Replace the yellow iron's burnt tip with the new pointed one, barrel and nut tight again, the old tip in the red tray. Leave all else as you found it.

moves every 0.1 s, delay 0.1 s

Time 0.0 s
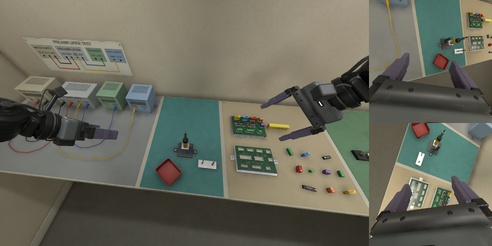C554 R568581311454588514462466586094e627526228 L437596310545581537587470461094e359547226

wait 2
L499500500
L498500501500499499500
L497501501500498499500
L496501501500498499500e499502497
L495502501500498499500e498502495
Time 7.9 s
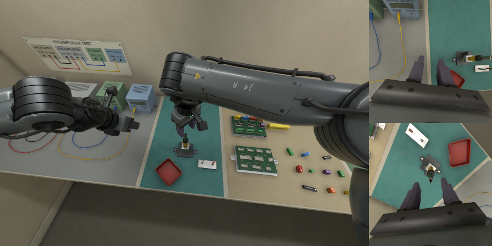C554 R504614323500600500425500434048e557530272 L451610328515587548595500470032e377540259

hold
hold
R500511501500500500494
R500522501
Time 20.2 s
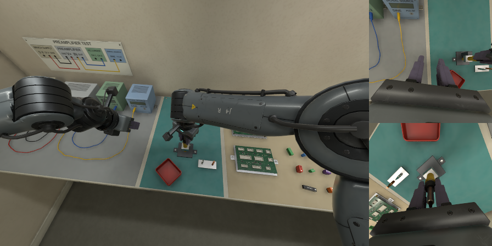C554 R503636324500600500417500556027e551531272 L451610328515587548595500470032e377540259

hold
hold
R500500500500523500500
R500500500500547500500
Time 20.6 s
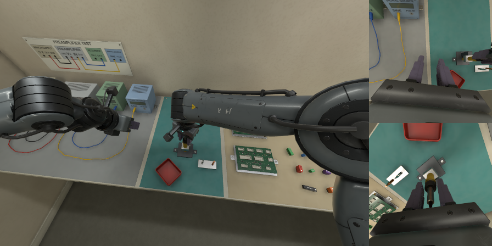C554 R503636324500600500418500558033e551531272 L451610328515587548595500470032e377540259

R500500500500555500500
R500500500500554500500
R500500500500554500500
R500500500500555500500
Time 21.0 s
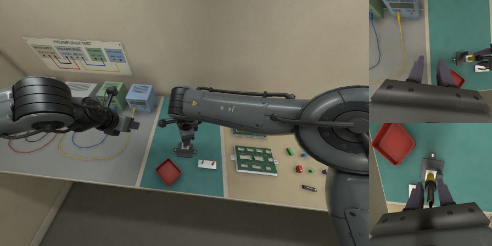C554 R504636324500600500487500599033e555537275 L451610328515587548595500470032e377540259

R500500500500555500500
R500500500500555500500
R500500500500554500500
R500500500500555500500e503508503
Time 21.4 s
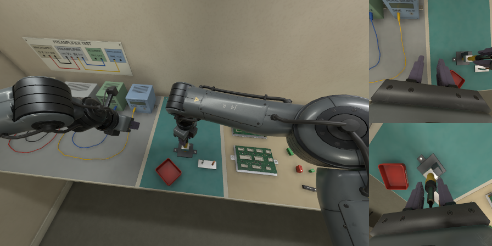C554 R503636324500600500557500582033e558544278 L451610328515587548595500470032e377540259

R500500500500555500500e501500500
R500500500500555500500e500500500
R500500500500555500500e500501500
R500500500500555500500e500500500
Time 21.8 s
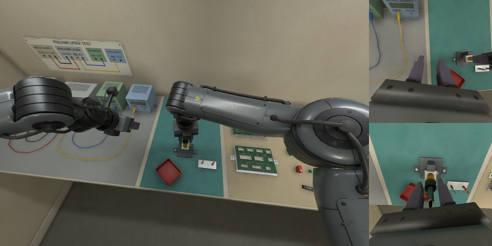C554 R503636324500600500600500503033e559546279 L451610328515587548595500470032e377540259

R500500500500554500500e500500500
R500500500500554500500e500500500
R500500500500555500500e499498499
R500500500500555500500e500500500
